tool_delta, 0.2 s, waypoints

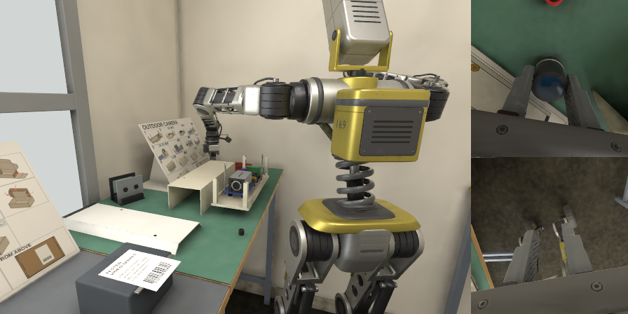R 479 96 1080, 0 100 0, 99 0 -12, 28. L -107 330 1175, 1 100 0, 23 0 -97, 35. Base. Camera 368, 0 23 97, 100 -2 0

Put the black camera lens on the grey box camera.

R500500500 L506505481500500500495 B500500500
